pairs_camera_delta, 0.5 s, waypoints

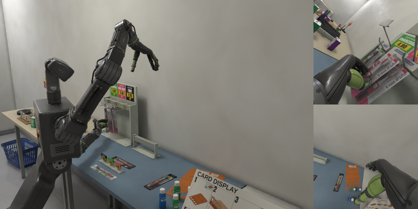R -64 -176 1488, 1 97 26, 89 -12 43, 96, tips 15 -12 123, 21 106 124, 4 106 125, -13 107 122, -28 104 102. L -372 131 2304, 73 -22 65, 69 28 -67, 17, tips 15 -30 125, 21 -63 125, 4 -61 126, -12 -59 122, -27 -58 109. Base. Camera 863, -1 -97 -26

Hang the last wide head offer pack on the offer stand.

R: position x=+0 y=+0 z=+0 rotation rx=+0.1 ry=+0.0 rz=+0.0 | L: position x=+9 y=-2 z=-7 rotation rx=-0.7 ry=+0.5 rz=-0.1 grip=-15 thumb thumb_x=-1 thumb_y=-5 thumb_z=-1 index index_x=+0 index_y=+2 index_z=-1 middle middle_x=+0 middle_y=+1 middle_z=-1 ring ring_x=-1 ring_y=+2 ring_z=-1 little little_x=+0 little_y=-1 little_z=+0 | base forward=+0 left=+0 turn_left=+0.0
